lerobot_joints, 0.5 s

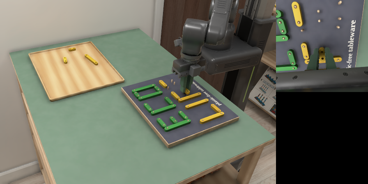R joints -49 41 93 0 46 133, 419 310 48, 0 0 -100, -100 -10 0, 13. Torso joints 470. Base. Camera 932 1029 654, -33 -74 -59, -92 39 3
{"j1.pos": -48.6, "j2.pos": 41.0, "j3.pos": 92.9, "j4.pos": 0.1, "j5.pos": 46.2, "j6.pos": 133.0, "grip.pos": 12, "t1.pos": 470.2, "forward.pos": 0.0, "left.pos": 0.0, "turn_left.pos": 0.0}

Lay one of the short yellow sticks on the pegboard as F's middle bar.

{"j1.pos": -48.5, "j2.pos": 42.5, "j3.pos": 93.4, "j4.pos": 0.1, "j5.pos": 44.2, "j6.pos": 132.9, "grip.pos": 0, "t1.pos": 470.2, "forward.pos": -0.1, "left.pos": 0.0, "turn_left.pos": 0.0}
